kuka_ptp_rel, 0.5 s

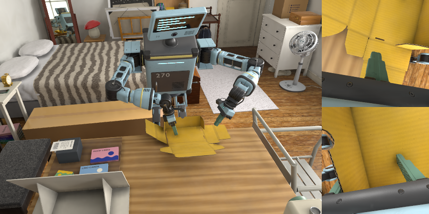R joints 104 24 -97 105 77 -67 -10, 443 -9 815, 2 25 -97, 100 4 3, 85. L joints 113 56 -94 98 107 -60 -50, 533 222 901, 8 -48 -87, -100 -8 -5, 0. Torso joints 406. Base. Camera 1683 -152 1767, -84 4 -54, 7 100 -3

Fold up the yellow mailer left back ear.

R: PTP_REL {A1 -0.11, A2 -0.04, A3 -0.06, A4 -0.09, A5 -0.04, A6 0.07, A7 -0.03}
L: PTP_REL {A1 -13.15, A2 -6.14, A3 6.61, A4 -27.52, A5 18.34, A6 0.69, A7 -30.80}
